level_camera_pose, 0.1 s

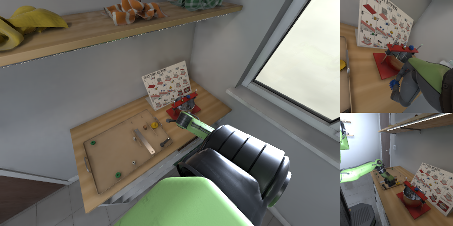R 80 656 414, 0 100 0, 24 0 97, 4, tips 17 33 107, 18 59 109, 7 45 63, -10 43 56. Base. Head -41 53. Camera 775, 0 80 61, 100 0 0
R520664353500600500524500597004t500500500i500500500m500500500r500500500 B500500500 E500500

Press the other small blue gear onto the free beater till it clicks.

R520664353500600500524500597000t500504498i501494497 B500500486
